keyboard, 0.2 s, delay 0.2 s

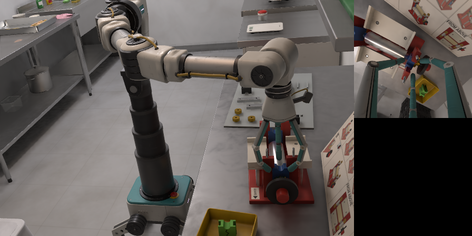R 186 601 831, 1 100 2, -18 2 -98, 50, tips 0 -33 200, 25 14 199, -28 16 199. Base. Camera 727, -6 46 89, 99 13 0

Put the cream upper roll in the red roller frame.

> d1 r24 w6 e3 z13 thumb 0 -10 0 index 9 5 0 middle -8 4 0
